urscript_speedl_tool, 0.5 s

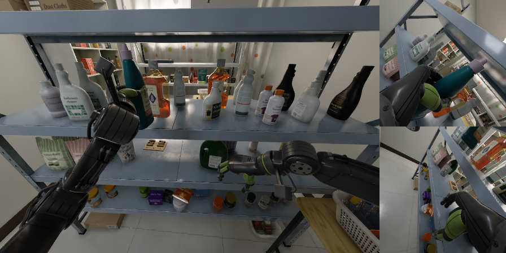R 152 399 291, -8 99 10, -83 -12 54, 68, tips 15 5 124, 24 88 125, 7 88 125, -10 40 66, -21 39 59. L -181 105 434, 30 -1 95, 95 0 -30, 42, tips 15 -18 124, 20 -74 125, 4 -75 125, -13 -75 121, -27 -88 110. Base. Head -7 30. Camera 1437, 0 50 87, 100 0 0

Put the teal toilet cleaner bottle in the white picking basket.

speedl(in_tool([-0.020, 0.019, -0.163, 0.00, -0.17, -0.43]), a=5) # right
rq_move(74) # right
set_thumb([0.000, 0.000, 0.000]) # right
set_index([0.000, 0.000, 0.000]) # right
set_middle([0.000, 0.000, 0.000]) # right
set_ring([0.000, 0.000, 0.000]) # right
set_little([0.000, 0.000, 0.000]) # right
speedl(in_tool([-0.033, 0.228, 0.007, -0.64, -0.01, 0.00]), a=5) # left
rq_move(184) # left
set_thumb([0.000, 0.000, 0.000]) # left
set_index([0.000, 0.000, 0.000]) # left
set_middle([0.000, 0.000, 0.000]) # left
set_ring([0.000, 0.000, 0.000]) # left
set_little([0.000, 0.000, 0.000]) # left
set_base([0.000, 0.000, 0.000])
set_head([0.00, 0.00])
